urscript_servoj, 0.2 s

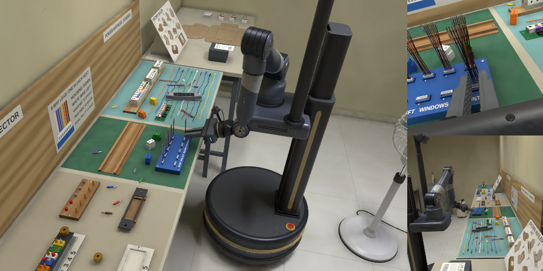R joints -73 62 110 -102 67 -13, 364 304 53, 93 -4 -35, -1 -100 7, 13. Torso joints 516. Base. Camera 165 1489 922, 9 -80 -59, -98 -17 8
servoj([-1.2724, 1.0813, 1.9190, -1.7772, 1.1772, -0.2249])
rq_move(225)
set_torso([0.516])
set_base([0.000, 0.000, 0.0000])

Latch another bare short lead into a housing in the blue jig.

servoj([-1.2707, 1.0908, 1.9148, -1.7810, 1.1775, -0.2195])
rq_move(254)
